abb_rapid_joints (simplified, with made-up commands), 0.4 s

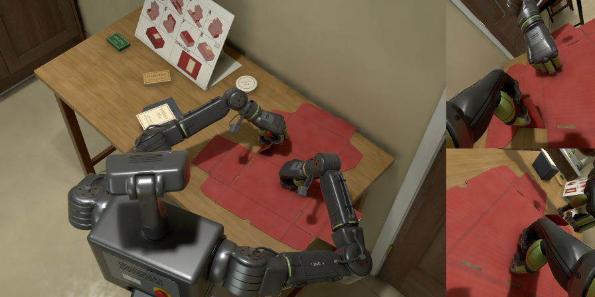R joints 52 47 -51 93 89 -74 -46, 482 -192 -3, 1 -4 -100, 19 98 -4, 4, tips 17 19 106, 19 32 83, 6 43 74, -10 40 66, -22 39 60. L joints 69 1 -54 48 87 -65 -50, 589 -101 52, 3 -22 -97, -15 96 -23, 5, tips 16 -17 106, 20 -32 83, 6 -44 74, -10 -40 66, -21 -39 60. Torso joints 325. Base. Camera -481 -414 1497, 54 26 -80, 41 -91 -1
T_ROB_R: MoveAbsJ [52.3,46.8,-50.9,92.8,88.8,-74.3,-45.5], v10, fine, tool0;
T_ROB_R: g_MoveTo 4.0;
T_ROB_R: Set_thumb [16.8,18.6,105.7];
T_ROB_R: Set_index [19.2,31.6,82.9];
T_ROB_R: Set_middle [5.8,43.5,74.1];
T_ROB_R: Set_ring [-10.1,40.3,65.9];
T_ROB_R: Set_little [-21.6,39.0,59.5];
T_ROB_L: MoveAbsJ [69.3,0.7,-53.9,47.6,87.2,-64.7,-50.2], v10, fine, tool0;
T_ROB_L: g_MoveTo 5.3;
T_ROB_L: Set_thumb [16.1,-17.3,106.4];
T_ROB_L: Set_index [19.6,-31.5,82.8];
T_ROB_L: Set_middle [5.9,-43.7,73.9];
T_ROB_L: Set_ring [-9.6,-39.8,66.3];
T_ROB_L: Set_little [-21.1,-39.1,59.7];
Set_torso [325.4];
Set_base [0.0,0.0,0.0];

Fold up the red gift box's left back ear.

T_ROB_R: MoveAbsJ [50.6,46.3,-51.3,91.3,89.3,-73.1,-47.4], v30, fine, tool0;
T_ROB_R: g_MoveTo 5.8;
T_ROB_R: Set_thumb [16.1,16.9,106.3];
T_ROB_R: Set_index [19.2,31.6,82.8];
T_ROB_R: Set_middle [5.8,43.5,74.2];
T_ROB_R: Set_ring [-10.2,40.4,65.1];
T_ROB_R: Set_little [-21.4,39.0,59.6];
T_ROB_L: MoveAbsJ [61.4,-0.4,-48.3,48.1,91.5,-57.1,-59.4], v100, fine, tool0;
T_ROB_L: g_MoveTo 5.6;
T_ROB_L: Set_thumb [16.1,-17.4,106.0];
T_ROB_L: Set_index [19.2,-31.7,83.0];
T_ROB_L: Set_middle [5.9,-43.7,73.2];
T_ROB_L: Set_ring [-9.7,-39.8,65.4];
T_ROB_L: Set_little [-20.6,-38.6,59.2];
Set_base [0.0,0.1,0.0];
